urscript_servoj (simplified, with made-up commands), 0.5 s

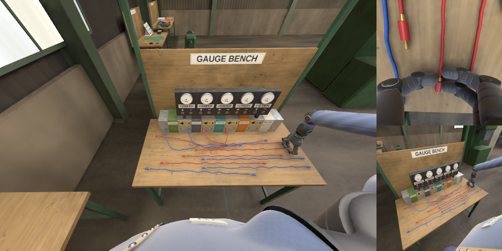R joints 76 76 -114 73 -53 0 99, 569 -888 1, -1 -12 -99, 99 -14 1, 6, tips 0 -15 156, 15 13 157, -15 15 157. Torso joints 918. Base. Camera 134 -23 883, 67 -9 -73, -14 -99 -1
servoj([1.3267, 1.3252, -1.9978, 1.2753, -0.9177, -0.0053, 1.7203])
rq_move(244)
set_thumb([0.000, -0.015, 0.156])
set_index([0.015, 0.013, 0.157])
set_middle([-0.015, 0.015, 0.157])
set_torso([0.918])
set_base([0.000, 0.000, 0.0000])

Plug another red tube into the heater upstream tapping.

servoj([1.3433, 1.3404, -1.9864, 1.2916, -0.9430, -0.0148, 1.7145])
rq_move(255)
set_thumb([0.000, -0.005, 0.153])
set_index([0.015, 0.007, 0.156])
set_middle([-0.015, 0.006, 0.155])
